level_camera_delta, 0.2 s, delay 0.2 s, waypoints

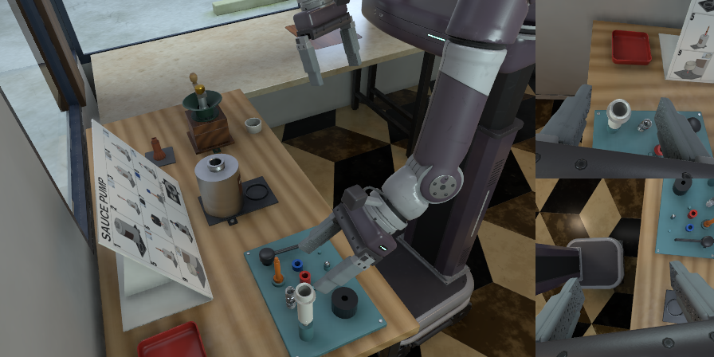R 105 367 742, 26 93 -26, -79 5 -61, 94. L 35 528 395, -76 63 -18, -23 0 97, 70. Base. Camera 743, -5 65 76, 100 8 0

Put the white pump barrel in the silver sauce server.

R500500500500500500500 L495515500500500500496 B500501500
